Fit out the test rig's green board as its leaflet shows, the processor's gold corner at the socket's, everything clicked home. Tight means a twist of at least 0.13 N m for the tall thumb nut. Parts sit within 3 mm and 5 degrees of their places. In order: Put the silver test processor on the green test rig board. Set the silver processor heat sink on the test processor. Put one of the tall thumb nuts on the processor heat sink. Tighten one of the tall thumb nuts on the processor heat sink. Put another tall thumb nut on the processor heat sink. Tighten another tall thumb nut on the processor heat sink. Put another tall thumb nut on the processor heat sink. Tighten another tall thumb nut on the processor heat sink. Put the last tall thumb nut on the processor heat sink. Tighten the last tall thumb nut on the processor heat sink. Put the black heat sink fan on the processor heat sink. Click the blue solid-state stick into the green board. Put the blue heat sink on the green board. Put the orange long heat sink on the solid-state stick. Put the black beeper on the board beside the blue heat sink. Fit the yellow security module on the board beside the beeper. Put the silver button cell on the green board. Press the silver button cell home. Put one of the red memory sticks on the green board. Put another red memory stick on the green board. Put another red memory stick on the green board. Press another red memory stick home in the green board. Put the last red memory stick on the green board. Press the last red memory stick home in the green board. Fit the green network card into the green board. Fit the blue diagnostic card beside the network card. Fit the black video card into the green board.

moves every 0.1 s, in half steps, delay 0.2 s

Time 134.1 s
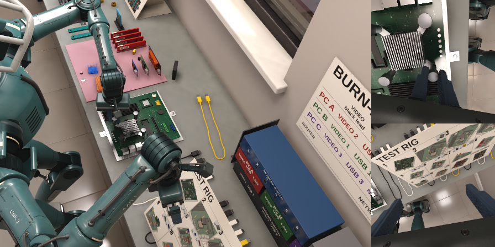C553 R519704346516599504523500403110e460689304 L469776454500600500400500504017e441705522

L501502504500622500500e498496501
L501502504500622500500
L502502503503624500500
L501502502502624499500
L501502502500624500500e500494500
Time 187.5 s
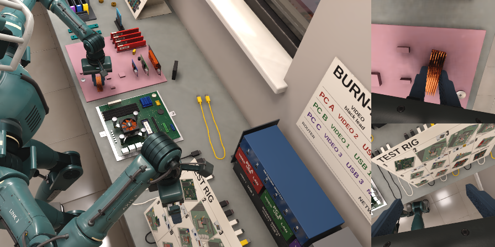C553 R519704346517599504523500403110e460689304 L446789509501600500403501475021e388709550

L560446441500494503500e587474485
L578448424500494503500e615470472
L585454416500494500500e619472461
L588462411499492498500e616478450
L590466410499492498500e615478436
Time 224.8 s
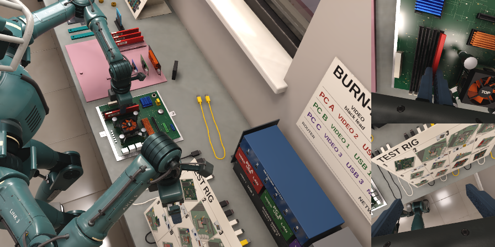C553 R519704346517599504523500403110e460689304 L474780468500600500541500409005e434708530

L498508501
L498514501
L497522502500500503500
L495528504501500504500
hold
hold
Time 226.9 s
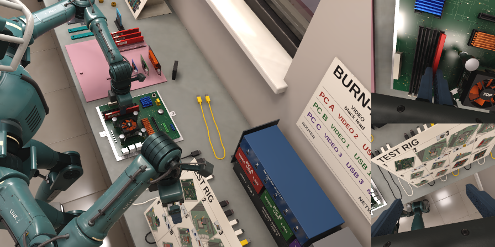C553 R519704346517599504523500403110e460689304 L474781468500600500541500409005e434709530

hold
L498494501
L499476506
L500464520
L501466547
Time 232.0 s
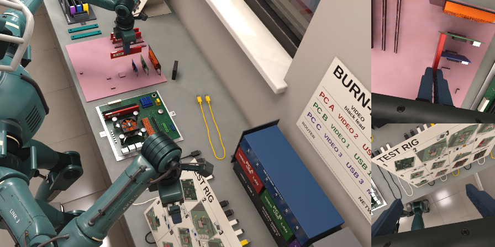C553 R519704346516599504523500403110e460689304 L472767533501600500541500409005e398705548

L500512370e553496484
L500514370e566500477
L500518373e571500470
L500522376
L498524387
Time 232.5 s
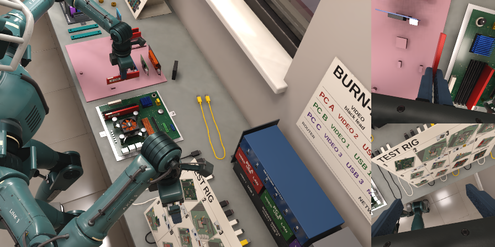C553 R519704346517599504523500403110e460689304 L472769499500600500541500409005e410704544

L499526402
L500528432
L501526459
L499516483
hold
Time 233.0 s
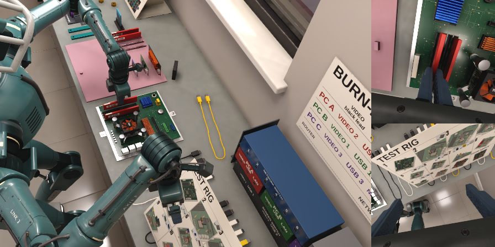C553 R519704346516599504523500403110e460690304 L472776475500600500541500409005e428706535

hold
hold
hold
Re495492494 L500506500e503494500
L501510502
L500516500
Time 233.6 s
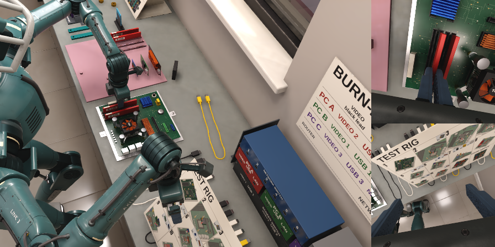C553 R519704346517599504523500403110e460690304 L472778473500600500541500409005e429707534

L500518500
L500510500
hold
hold
hold
L498508501500500503500
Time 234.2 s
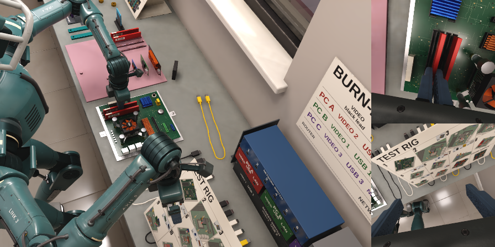C553 R519704346516599504523500403110e460689304 L472781473500600500541500409005e430708533

L497516502
L496524501
L494530502500500503500
hold
hold
hold
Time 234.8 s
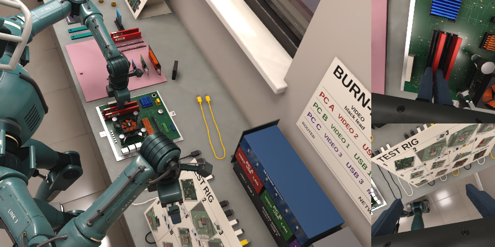C553 R519704346517598504523500403110e460688304 L472781473500600500541500409005e430708533

L497520502
L498512501500500503500
L500504500
L500496500500500500500
L502494499
hold
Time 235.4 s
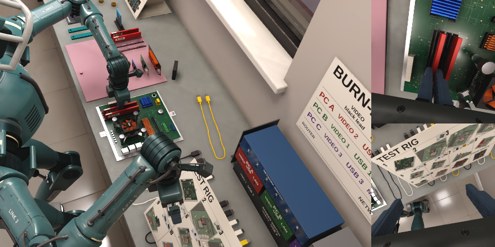C553 R519704346517599504523500403110e460689304 L472781473500600500541500409005e430708533

hold
hold
L500500500
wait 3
L500500500500500500510
L500500500500500500507
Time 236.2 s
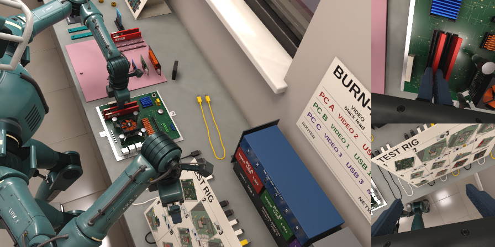C553 R519704346517599504523500403110e460688304 L472781473500600500542500409005e430708533

hold
hold
L500500500
L499484506
L501464514
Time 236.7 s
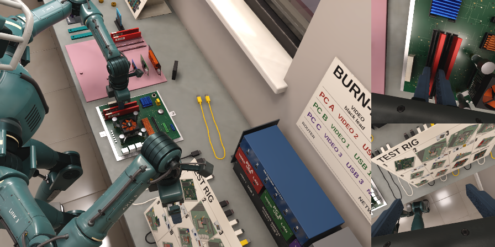C553 R519704346516599504523500403110e460689304 L472781473500600500542500409012e430708533

L501456540
L498458570500500500506
L496468599
L497476616
L497486626e418494538
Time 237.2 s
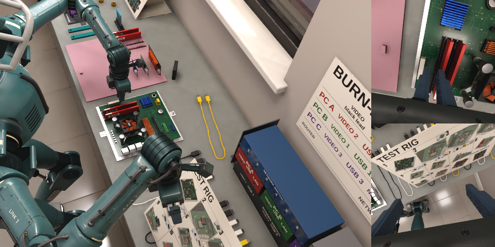C553 R519704346516599504523500403110e460689304 L472773481500600500541500409014e424705538

L497490629e428494528
L497496629
L495500628
L495502628
L495504631
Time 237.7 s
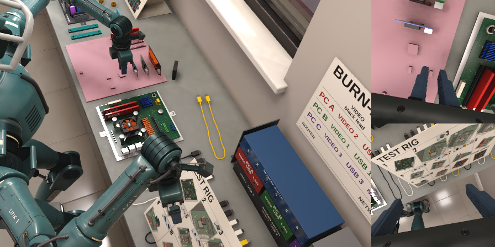C553 R519704346516599504523500403110e460689304 L471769513500600499541499409018e404704547

L495506631
L495508628e484502502
L497510626e497496500
L497514626
L497516616
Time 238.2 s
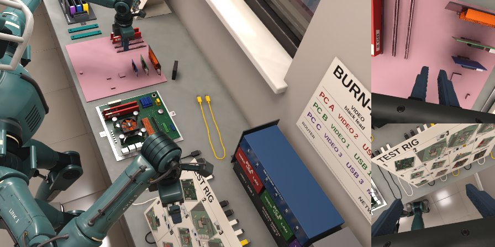C553 R519704346517599504523500403110e460689304 L470770547500600499541499409018e395706549

L497518601
L499518574
L501518547
L501514524
hold
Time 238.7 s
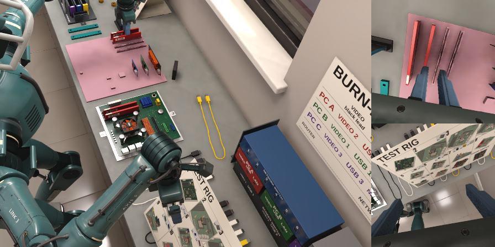C553 R519704346517599504523500403110e460689304 L469774575501600498542498409018e399708548

hold
hold
L500514500500498500500
L502526499
L502530499
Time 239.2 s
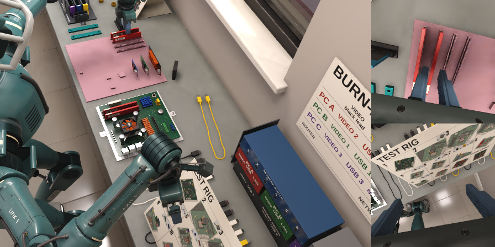C553 R519704346516599504523500403110e460689304 L469776578501600499541499409018e401709547

L500524497
L499514498
hold
hold
L500500500500500500482
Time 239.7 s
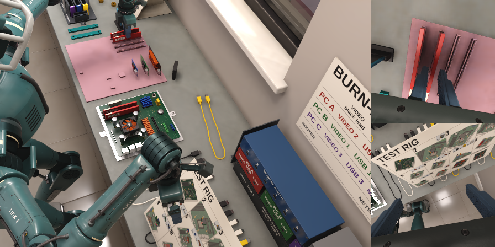C553 R519704346516599504523500403110e460689304 L469782578501600499542499409018e402711547

hold
hold
hold
hold
hold
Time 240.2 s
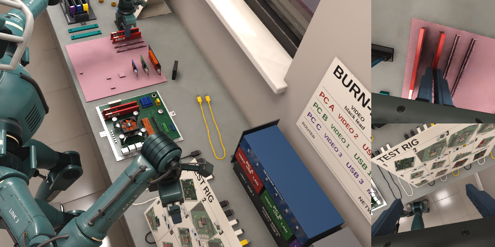C553 R519704346516599504523500403110e460689304 L469782578501600499542499409005e402711547

L500488500
L500474500
L500460497
L501456492
L503458468
Re500500500 L505464438e476480506
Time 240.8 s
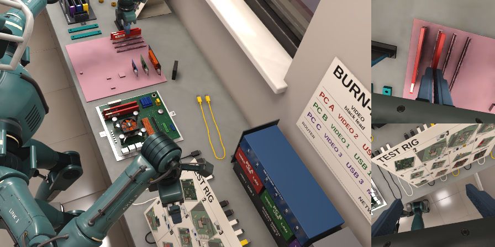C553 R519704346516599504523500403110e460689304 L469776577501600499542499409005e401709547

L504470408e474482505
L504474385e480484503
L505480372
L505484369
L505488369
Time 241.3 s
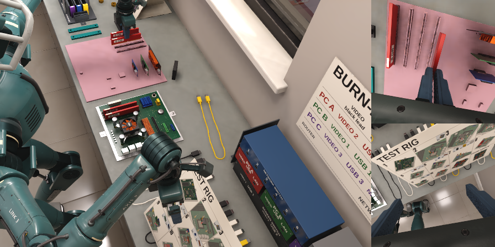C553 R519704346516599504523500403110e460689304 L470768556501600500542499409005e395705549

L506492371
L506496368
L506498368e543488490
L506500368
L505502369
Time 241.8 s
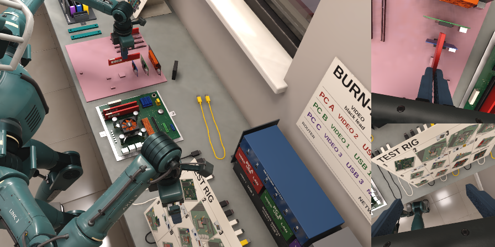C553 R519704346516599504523500403110e460689304 L471765523500600500542500409005e399704548

L505506369
L505508372e577494465
L505514377e581494457
L504518385
L503524406
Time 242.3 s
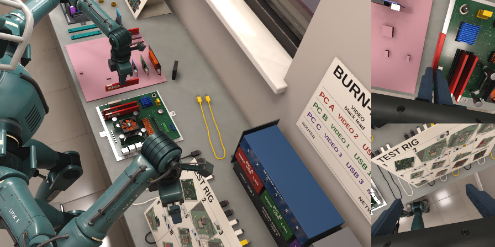C553 R519704346516599504523500403110e460689304 L472766489500600500542500409005e416702542

L502528435
L501536466
L500536487
L502524499
hold
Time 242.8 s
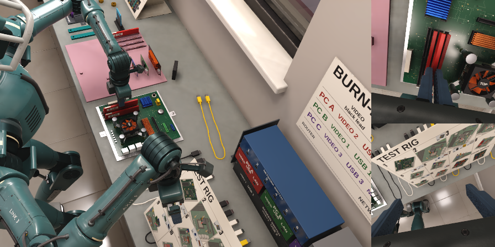C553 R519704346517599504523500403110e460689304 L473774471500600500542500409005e431705532

hold
hold
L500504500497502500500
L500510500
L500512500
L500510500
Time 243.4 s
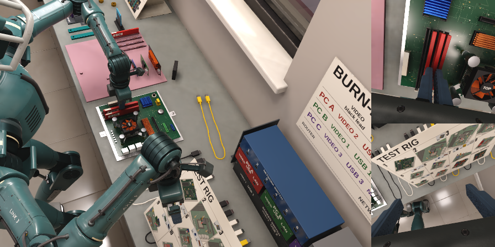C553 R519704346516599504523500403110e460689304 L473777471500600498541498409005e431706532

L500506500
hold
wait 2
L500502500500500500510
L500502500500500500508
hold
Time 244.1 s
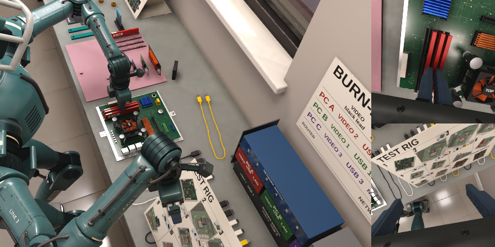C553 R519704346517599504523500403110e460689304 L473778471500600498541498409005e431708532

hold
L500500503
L500494503
L498490507
L493492513503500500500
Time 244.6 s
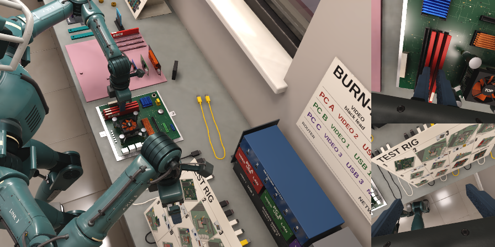C553 R519704346516599504523500403110e460689304 L473778471500600498541498409013e431708532

L489502516
L491516512
L494524505501500502500
L497526502
L495532504501500504500e505508496
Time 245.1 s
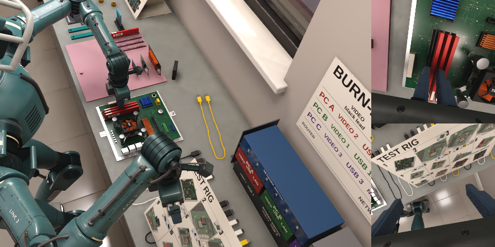C553 R519704346517599504523500403110e460689304 L472778473500600499542499409013e429707534

L495530504
hold
hold
hold
hold
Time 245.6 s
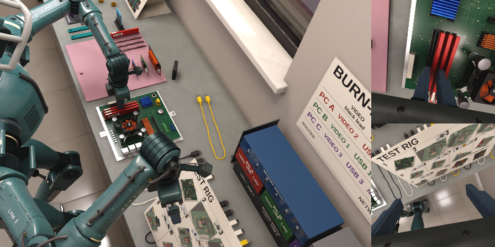C553 R519704346517599504523500403110e460689304 L472778473501600499541499409013e429707534

L498514501502500503500
L501500502503500500500
L500486510
L500474526
L497470558
L497476591500500500505
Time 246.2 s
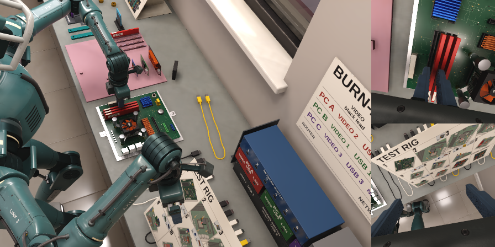C553 R519704346516599504523500403110e460689304 L472777475501600500541499409013e429707534

L494482616
L493486627e417492540
L492490633e417494534
L493492635e424500526
L492496633e432504520
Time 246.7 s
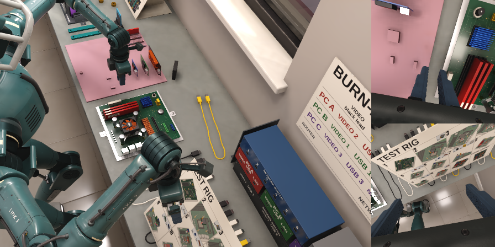C553 R519704346517599504523500403110e460689304 L470771501501600499541499409018e412704544

L492498633e449502512
L492500633
L493500635
L492502633
L492504633
